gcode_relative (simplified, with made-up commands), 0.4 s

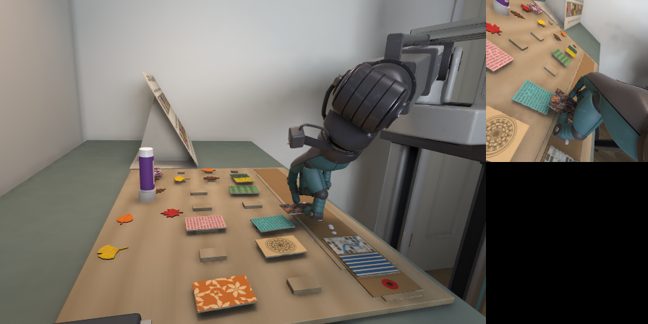R 630 276 892, 1 1 -100, -14 -99 -2, 16, tips 17 22 105, 17 74 105, 7 33 76, -8 29 69, -17 31 61. Base. Camera 908 666 1100, -36 -90 -26, -93 36 5

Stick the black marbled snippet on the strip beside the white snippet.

G91 G1 X-30.1 Y36.5 Z-4.9 A0.6 B0.2 C0.0 S2.0
